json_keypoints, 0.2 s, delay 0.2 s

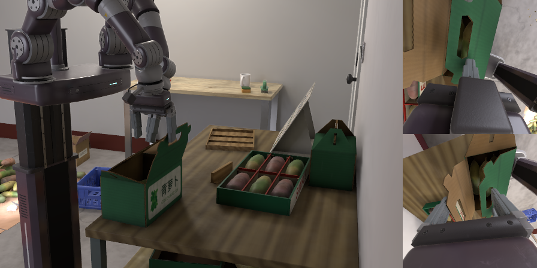R 528 -174 252, -1 13 -99, -98 -18 -2, 94. L 436 -78 203, 6 -37 -93, -98 -17 1, 0. Base. Camera 1285 -1144 599, -51 82 -27, 84 53 2
{"right": {"points": [528.6, -189.6, 370.5, 583.8, -163.6, 252.5, 471.6, -183.6, 250.6]}, "left": {"points": [429.2, -33.3, 313.9, 426.3, -79.8, 202.9, 446.0, -76.4, 202.7]}, "base": [0.0, 0.0, 0.000]}

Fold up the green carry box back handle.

{"right": {"points": [481.0, -202.6, 362.0, 532.8, -173.0, 243.3, 420.6, -192.8, 244.1]}, "left": {"points": [407.3, -36.9, 334.7, 403.0, -83.6, 223.7, 425.5, -79.6, 223.5]}, "base": [-0.1, 0.1, 0.000]}
